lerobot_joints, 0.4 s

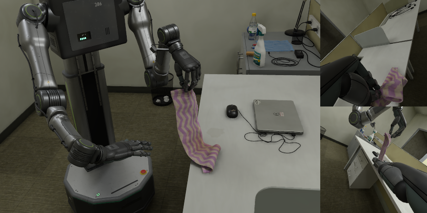R joints 47 17 41 71 -95 -98, 706 -187 832, -4 30 -95, -13 95 30, 32, tips 66 123 89, 31 166 121, 5 179 124, -20 166 123, -44 137 112. L joints 32 -3 123 -9 -112 6, 629 177 1022, 7 0 -100, -100 -5 -7, 0, tips 18 -44 149, 25 -60 150, 5 -59 149, -15 -58 145, -33 -60 129. Torso joints 789. Camera 1621 -595 1639, -74 47 -49, 57 82 -6
{"right_j1.pos": 46.6, "right_j2.pos": 16.9, "right_j3.pos": 40.5, "right_j4.pos": 70.8, "right_j5.pos": -95.1, "right_j6.pos": -97.7, "right_grip.pos": 28, "right_thumb_x.pos": 65.9, "right_thumb_y.pos": 123.4, "right_thumb_z.pos": 88.9, "right_index_x.pos": 31.0, "right_index_y.pos": 166.1, "right_index_z.pos": 120.7, "right_middle_x.pos": 5.3, "right_middle_y.pos": 179.3, "right_middle_z.pos": 124.5, "right_ring_x.pos": -20.1, "right_ring_y.pos": 165.8, "right_ring_z.pos": 122.5, "right_little_x.pos": -43.6, "right_little_y.pos": 137.1, "right_little_z.pos": 111.8, "left_j1.pos": 31.7, "left_j2.pos": -2.9, "left_j3.pos": 122.8, "left_j4.pos": -9.3, "left_j5.pos": -112.2, "left_j6.pos": 6.5, "left_grip.pos": 0, "left_thumb_x.pos": 17.8, "left_thumb_y.pos": -43.9, "left_thumb_z.pos": 148.6, "left_index_x.pos": 24.7, "left_index_y.pos": -60.3, "left_index_z.pos": 149.6, "left_middle_x.pos": 5.2, "left_middle_y.pos": -59.1, "left_middle_z.pos": 148.7, "left_ring_x.pos": -14.6, "left_ring_y.pos": -57.7, "left_ring_z.pos": 144.5, "left_little_x.pos": -33.0, "left_little_y.pos": -59.6, "left_little_z.pos": 129.5, "t1.pos": 789.1}

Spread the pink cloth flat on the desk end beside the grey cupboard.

{"right_j1.pos": 46.7, "right_j2.pos": 16.9, "right_j3.pos": 40.4, "right_j4.pos": 70.7, "right_j5.pos": -95.1, "right_j6.pos": -97.8, "right_grip.pos": 28, "right_thumb_x.pos": 66.2, "right_thumb_y.pos": 123.4, "right_thumb_z.pos": 88.8, "right_index_x.pos": 31.0, "right_index_y.pos": 166.7, "right_index_z.pos": 120.3, "right_middle_x.pos": 5.3, "right_middle_y.pos": 179.2, "right_middle_z.pos": 124.6, "right_ring_x.pos": -19.8, "right_ring_y.pos": 165.9, "right_ring_z.pos": 122.4, "right_little_x.pos": -43.6, "right_little_y.pos": 137.8, "right_little_z.pos": 111.1, "left_j1.pos": 18.8, "left_j2.pos": 3.3, "left_j3.pos": 132.7, "left_j4.pos": 2.0, "left_j5.pos": -111.5, "left_j6.pos": 5.5, "left_grip.pos": 0, "left_thumb_x.pos": 19.6, "left_thumb_y.pos": -62.4, "left_thumb_z.pos": 142.1, "left_index_x.pos": 24.6, "left_index_y.pos": -49.6, "left_index_z.pos": 145.6, "left_middle_x.pos": 5.5, "left_middle_y.pos": -56.4, "left_middle_z.pos": 146.6, "left_ring_x.pos": -14.6, "left_ring_y.pos": -57.6, "left_ring_z.pos": 144.5, "left_little_x.pos": -33.0, "left_little_y.pos": -59.7, "left_little_z.pos": 129.5, "t1.pos": 789.1}
